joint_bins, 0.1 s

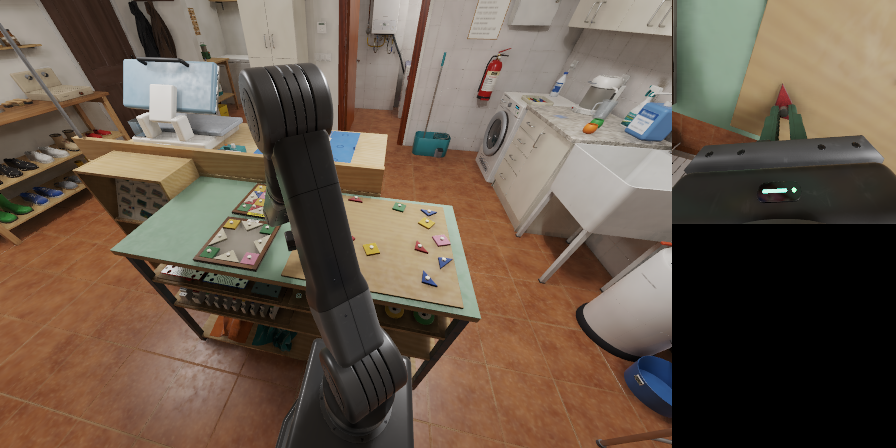R joints -41 38 103 0 39 11, 415 224 33, 0 0 -100, 50 -86 0, 12. Torso joints 478. Base. Head 11 42. Camera -87 18 666, 73 15 -67, 20 -98 0

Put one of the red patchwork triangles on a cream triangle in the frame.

128 123 127 128 134 128 0 128 128 128 128 128 128
